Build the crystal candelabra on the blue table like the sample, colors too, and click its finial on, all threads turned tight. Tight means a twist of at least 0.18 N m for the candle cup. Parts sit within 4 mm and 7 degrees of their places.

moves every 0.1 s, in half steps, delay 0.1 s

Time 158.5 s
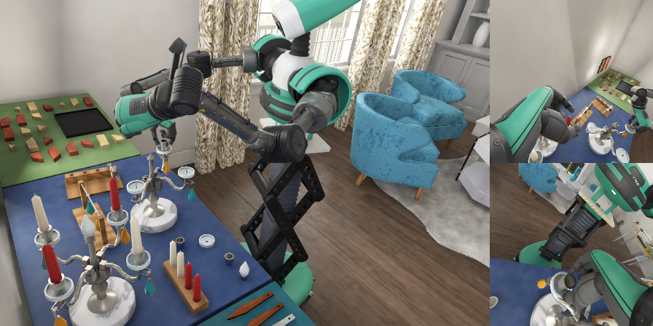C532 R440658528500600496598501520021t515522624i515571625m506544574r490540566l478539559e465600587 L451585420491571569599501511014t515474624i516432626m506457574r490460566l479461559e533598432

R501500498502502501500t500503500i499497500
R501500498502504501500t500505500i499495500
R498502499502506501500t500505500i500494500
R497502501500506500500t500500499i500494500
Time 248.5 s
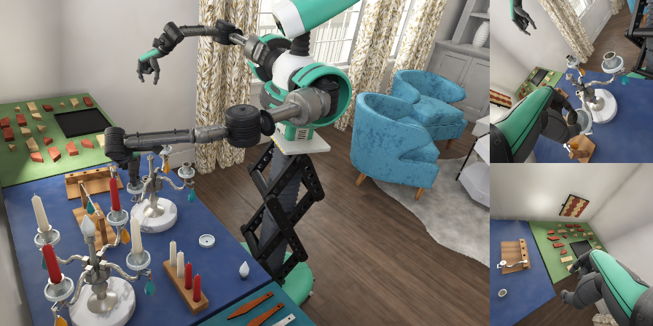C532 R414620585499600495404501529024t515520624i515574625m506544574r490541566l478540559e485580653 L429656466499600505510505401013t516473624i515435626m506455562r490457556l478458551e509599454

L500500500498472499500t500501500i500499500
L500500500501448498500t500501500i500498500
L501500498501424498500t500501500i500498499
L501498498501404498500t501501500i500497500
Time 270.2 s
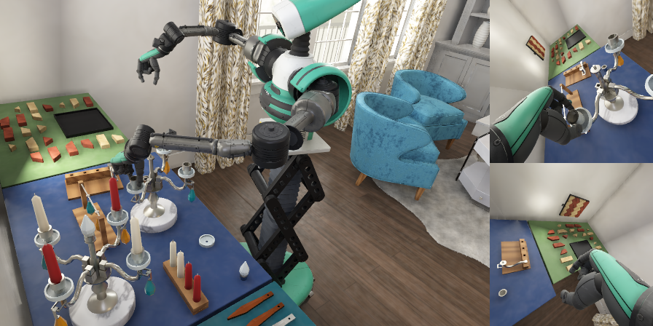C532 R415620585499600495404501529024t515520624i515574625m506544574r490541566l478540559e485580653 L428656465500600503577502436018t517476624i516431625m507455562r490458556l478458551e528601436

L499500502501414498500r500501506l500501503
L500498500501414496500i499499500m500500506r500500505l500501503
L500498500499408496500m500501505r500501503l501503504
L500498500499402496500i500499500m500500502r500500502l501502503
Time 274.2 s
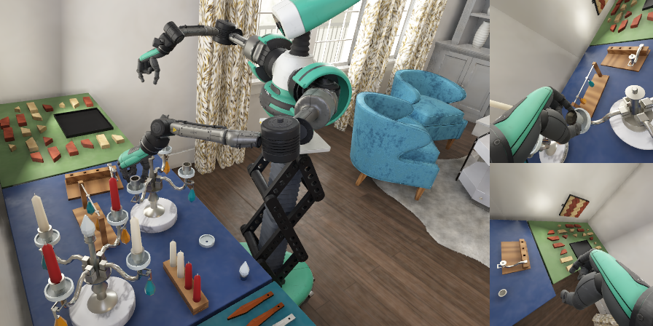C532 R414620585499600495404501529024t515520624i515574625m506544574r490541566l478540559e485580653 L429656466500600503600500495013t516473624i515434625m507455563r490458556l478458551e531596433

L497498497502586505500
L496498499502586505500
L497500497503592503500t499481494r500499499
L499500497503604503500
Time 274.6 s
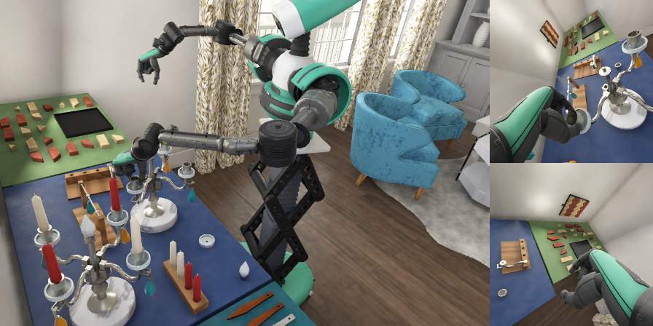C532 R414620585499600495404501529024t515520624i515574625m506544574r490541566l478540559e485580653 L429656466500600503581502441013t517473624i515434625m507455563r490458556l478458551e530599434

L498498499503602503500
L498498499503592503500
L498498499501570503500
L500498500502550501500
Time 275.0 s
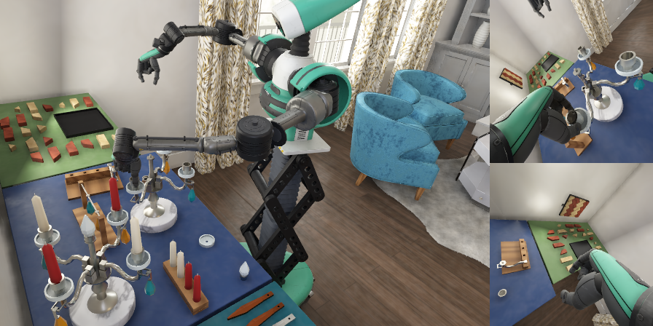C532 R414620585499600495404501529024t515520624i515574625m506544574r490541566l478540559e485580653 L429657465500600504527504404013t517472624i515433625m507455563r490457556l478458551e516604446

L502498501500528500500
hold
hold
Lt499483495
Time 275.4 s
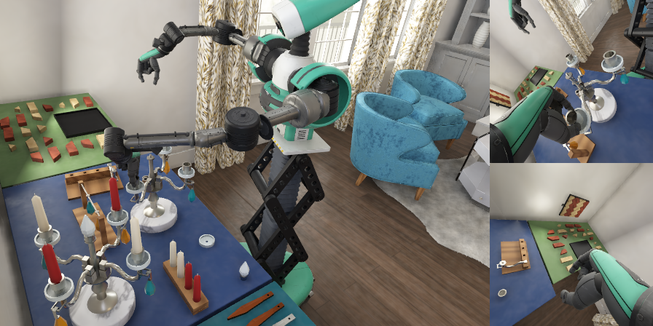C532 R414620585499600495404501529024t515520624i515574625m506544574r490541566l478540559e485580653 L429657466500600504511504401013t516472624i515433625m507455563r490457556l478458551e508602455

L500500500501492498500t499492498i501509498
L498500499501482498500t501500500i500499500
L499500497499460497500t500501500
L501498498499436497500t500501500i500498500e573504418
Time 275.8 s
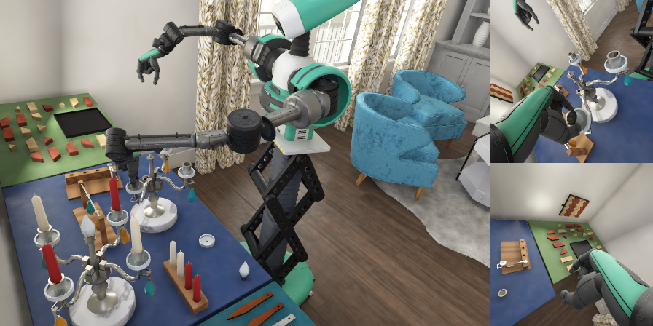C532 R414620585499600495404501529024t515520624i515574625m506544574r490541566l478540559e485580653 L429657466500600504519504402015t516474624i515432625m507455563r490457556l478458551e510603454

L503500499499412497500t500502500i500499500
L504500499501398498500i500499500
L504498501501398498500
L501498503501404498500e553466459
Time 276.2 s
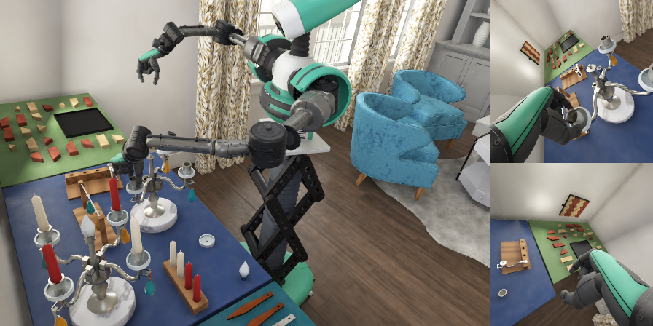C532 R414620585499600495404501529024t515520624i515574625m506544574r490541566l478540559e485580653 L429657465500600504571502430018t516476624i515430625m507455563r490457556l478458551e525603438

L499498504501410498500
L499500502501414498500
L501500503501414496500t500501500m500501502r500501502l500501501
L500500500499408496500m500501506r500502504l500502503
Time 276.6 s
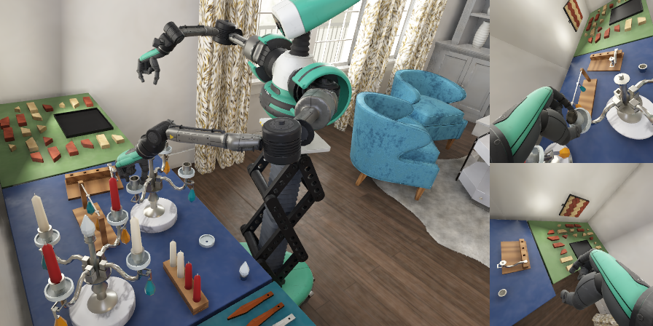C532 R414620585499600495404501529024t515520624i515574625m506544574r490541566l478540559e485580653 L429657465500600504599501483018t516476624i515430625m507455563r490457556l478458551e532597432

L498498499499402496500m500501507l500501502
L498498499498396495500m499500506l501502503
L499498502498390495500r500500502l501502503
L499500502498388495500i500499500m500500502
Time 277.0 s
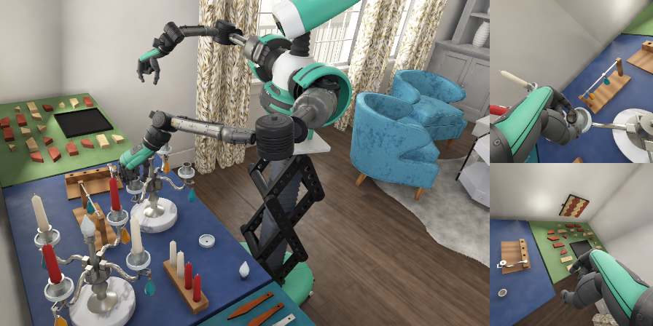C532 R415620585499600495404501529024t515520624i515574625m506544574r490541566l478540559e485580653 L429656465500600505588498548019t516477624i515430625m506457571r490459560l478461555e528596435

L500500500498386495500t500501500m500500502r500500502
L500500500498386495500m500500502r500500502l501500502e424508577
L502500501498386493500m500500502r500500502
L500500500498388493500r500500502
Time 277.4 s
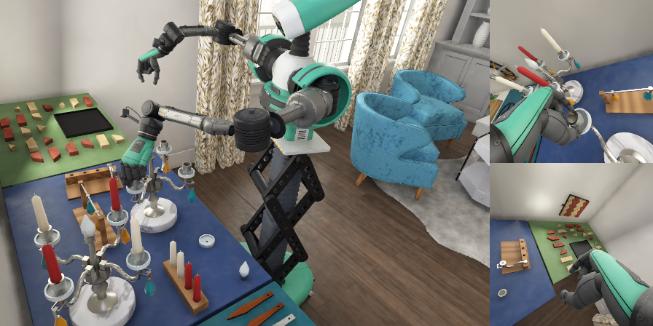C532 R414621585499600495404501529024t515520624i515574625m506544574r490541566l478540559e485580653 L429657465498600504529496596020t515477624i515428625m506457573r490459562l479462557e515598446

L501500503501388492500r500500502l500500501
L503500503500406494500r500500502l500500501
L505502504499430496500r500500502
L504500501499462497500l500499501
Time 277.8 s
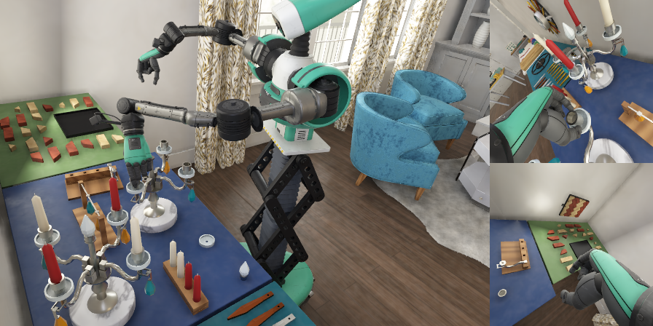C532 R414620585499600495404501529024t515520624i515574625m506544574r490541566l478540559e485580653 L429657466500600504461496592020t515478624i515428625m506457574r490459565l479462559e502600465

L502500501499484497500
hold
L501500498500500500500
hold
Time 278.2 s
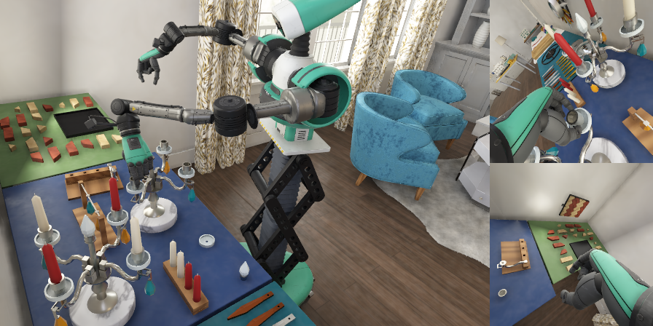C532 R414620585499600495404501529024t515520624i515574625m506544574r490541566l478540559e485580653 L429657466501600504450497587020t515478624i515428625m506457574r490459566l478461560e500601472

hold
L500500500500502500500t500497500i500503500
L500498500500504500500t500496500i500504500
L497498501500506500500i500505500
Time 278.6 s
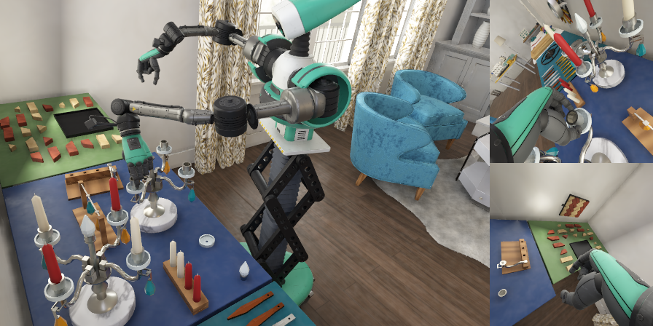C532 R414620585499600495404501529024t515520624i515574625m506544574r490541566l478540559e485580653 L429657466500600504451497587018t516476624i515430625m506457574r490459566l478461560e500601472

L497498501500506500500t500496500i500505500
L500498500500506500500i500502500
L500498500499506502500i501504499
L500500500501514503500t500490498i501512497m500500498r500500498l500500498e505494479
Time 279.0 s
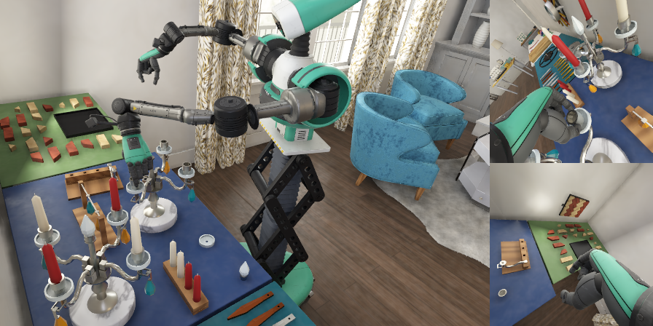C532 R414620585499600495404501529024t515520624i515574625m506544574r490541566l478540559e485580653 L429657466500600504454497589014t516474624i515432626m506457574r490459566l478461560e500601471

L500500500502526501500t501482495i503519494m500500497r500500497l501500497
L500498500502550501500t501482494i503519494m500500497r500500497
L500500500501574503500t501480494i503520494m500500497r500500497l501499497
L501500498501594504500m500500497r500500497e551486410
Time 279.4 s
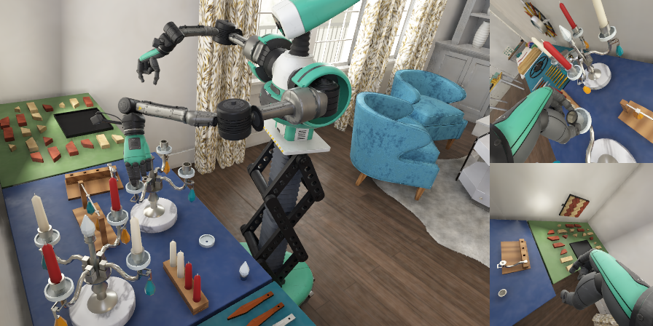C532 R414621585500600495404501529024t515520624i515574625m506544574r490541566l478540559e485580653 L428657466500600504477496597012t516472624i516434625m507457571r490459563l479461557e503600465

L503500499502606505500m500500497r500500497l500500498
L503498499502612505500m500500497r500500497l500500498
L502498501502614505500e573488418
L500498500502614505500m500500497r500499497l500499498
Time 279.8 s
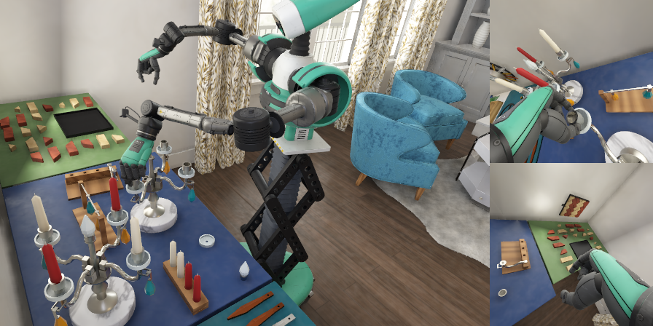C532 R414620585500600495404501529024t515520624i515574625m506544574r490541566l478540559e485580653 L428657466500600504548496588012t516473624i515434625m507457567r490459559l479460554e514597447

L500500500502612505500
L500498500502610505500
L500500500502608505500m500499498r500499499l500499499e550496467
L500500500502602505500e528490480
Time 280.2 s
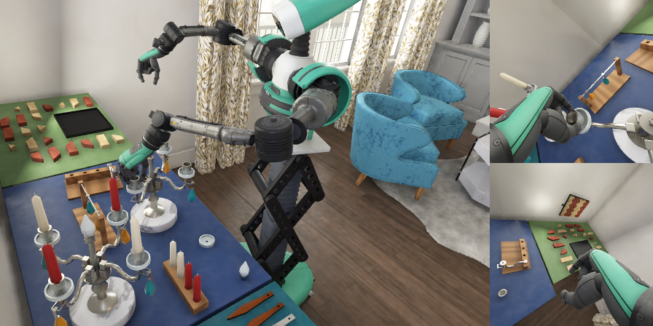C532 R414620585499600495404501529024t515520624i515574625m506544574r490541566l478540559e485580653 L429656466501600504596498529012t516473624i515434625m507457564r490459557l478459552e528597435

L500498500504594506500
L498500499505588504500
L498498499503586503500
L497498501501588504500
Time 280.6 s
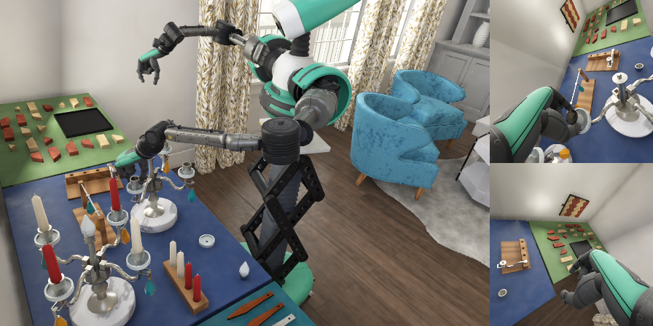C532 R414620585499600495404501529024t515520624i515574625m506544574r490541566l478540559e485580653 L429656466501600504594501466013t516473624i515434625m507456563r490458556l478458551e532597432

L500500500501596504500
L500500500502606505500
L500500500502602505500
L498500499501590504500
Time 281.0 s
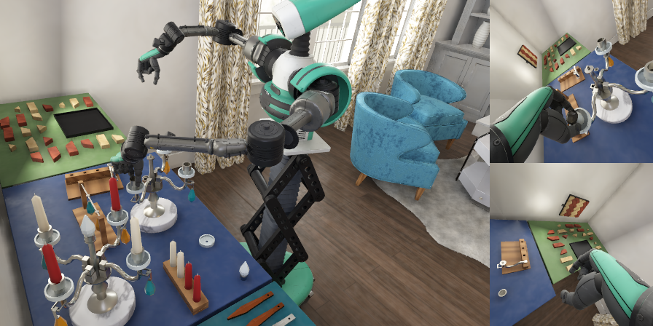C532 R414620585499600495404501529024t515520624i515574625m506544574r490541566l478540559e485580653 L429657466501600504553503415013t516472624i515434625m507456563r490458556l478458551e523603439

L500500500499568502500
L501498503499548502500
L502498501500528500500
L500498500498512499500
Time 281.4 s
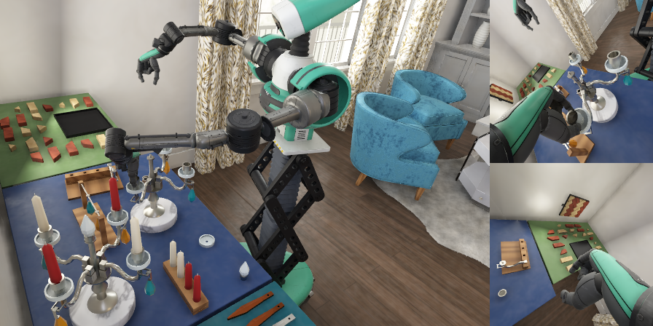C532 R414621585499600495404501529024t515520624i515574625m506544574r490541566l478540559e485580653 L429657466500600505513505401013t516473624i515434625m507456563r490458556l478458551e509603454

L500500500t499480494m500499500r499499499
hold
hold
L501500498500492500500t500487496i502513496
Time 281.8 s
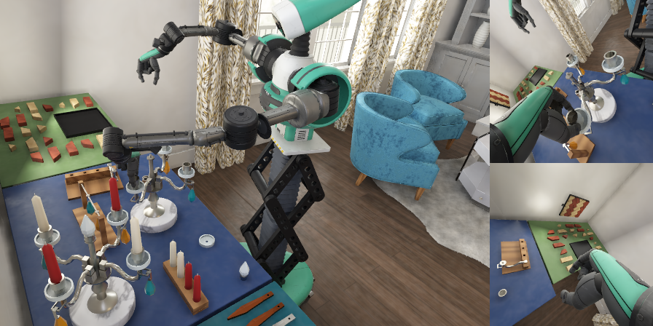C532 R414620585499600495404501529024t515520624i515574625m506544574r490541566l478540559e485580653 L429657466501600504511504401013t515472624i515434625m507455563r490457556l478458551e507602457

L501500498500482500500t501497499i501503499
L501500498498458499500t501501500i500499500
L501498498499436497500t501501500i500499500e569504418
L501498498499410497500t501501500i500498500
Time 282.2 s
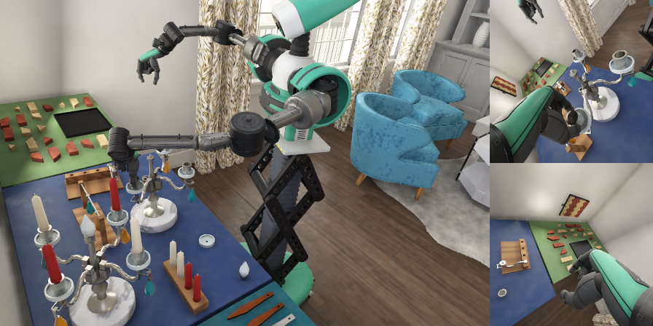C532 R414621585500600495404501529024t515520624i515574625m506544574r490541566l478540559e485580653 L428657466501600503529503404016t515475624i515432625m507455563r490457556l478458551e512603451

L501500498499396496500t501502500i500498500
L502500501501396498500t501503500i500497500
L501498503501404498500e553468459
L501498503501412498500t500501500m500501502r500501502l500500501
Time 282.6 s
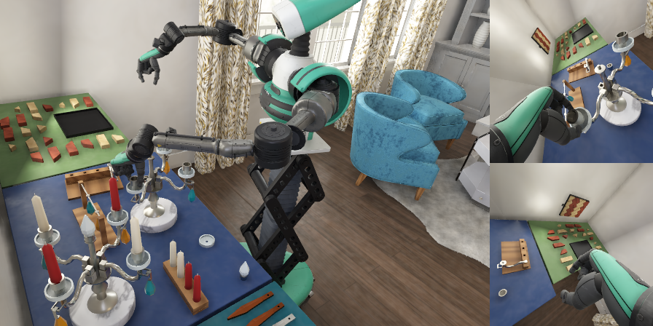C532 R415620585499600495404501529024t515520624i515574625m506544574r490541566l478540559e485580653 L428657465501600504582502443020t516477624i515429625m507455563r490457556l478458551e528602436

L499498502501414498500t499500500m500502506r500502504l501502503
L500500500499412497500t499500500m500502507r500501503l501502506
L500498500499408496500m500501507r500501506l500501504
L500498500499400496500m500500505l500500503
